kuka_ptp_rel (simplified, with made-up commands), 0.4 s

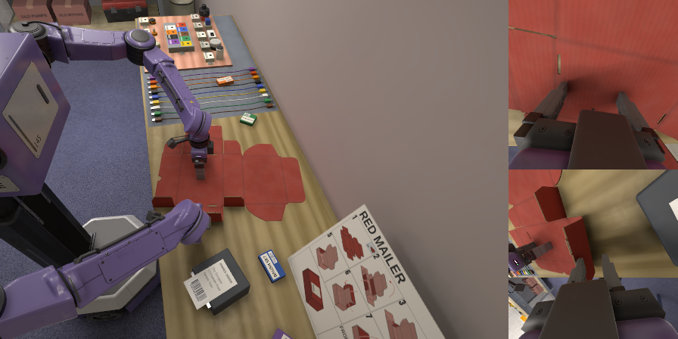R joints 106 64 60 104 -46 -68 51, 496 -237 99, 3 43 -90, -8 -90 -43, 32. L joints 82 19 80 81 -69 -91 85, 518 39 15, 0 0 -100, -9 -100 0, 94. Torso joints 788. Base. Camera 538 -613 832, 16 60 -79, 98 -15 9

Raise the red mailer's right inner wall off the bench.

R: PTP_REL {A1 -2.69, A2 2.25, A3 0.61, A4 -1.94, A5 1.09, A6 0.29, A7 -5.07}
R: GRIP(56.4)
L: PTP_REL {A1 -0.02, A2 0.14, A3 0.02, A4 0.09, A5 -0.03, A6 0.06, A7 -0.08}
L: GRIP(94.0)
